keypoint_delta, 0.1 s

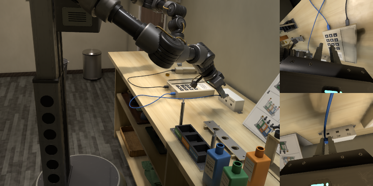R 413 528 1248, 59 79 17, -28 0 96, 13. L 228 450 1457, 9 86 -50, 26 46 85, 24. Base. Camera 615, 2 40 92, 100 -5 0

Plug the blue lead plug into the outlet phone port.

R498512503496501512503500487 L500500500500500500500500500 B500500500
